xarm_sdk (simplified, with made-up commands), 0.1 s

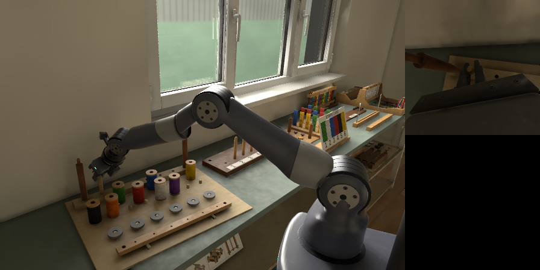R 837 0 101, 64 -9 -76, -14 -99 0, 12. Base. Camera 120 703 649, 37 -85 -38, -91 -41 1
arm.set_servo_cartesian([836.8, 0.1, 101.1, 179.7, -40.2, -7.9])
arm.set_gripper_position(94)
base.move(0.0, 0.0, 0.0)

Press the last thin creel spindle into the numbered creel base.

arm.set_servo_cartesian([836.5, -0.1, 104.5, 179.6, -40.1, -7.8])
arm.set_gripper_position(1)
base.move(-0.2, -0.2, 0.0)
